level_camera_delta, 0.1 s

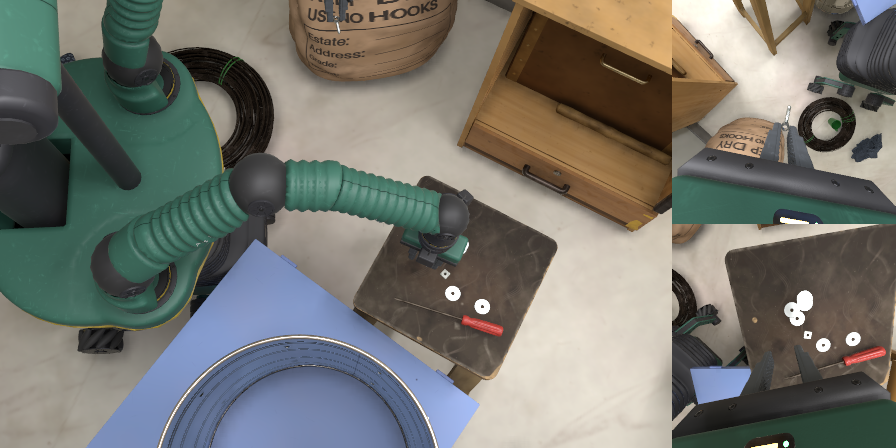R 178 1350 344, -2 100 -1, 91 1 -41, 37. L 2 1237 823, 0 100 0, -99 0 -12, 13. Base. Camera 2012, 0 96 29, 100 0 0

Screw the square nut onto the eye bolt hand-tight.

R535524488500526498498 L500500500500500500487 B500500500
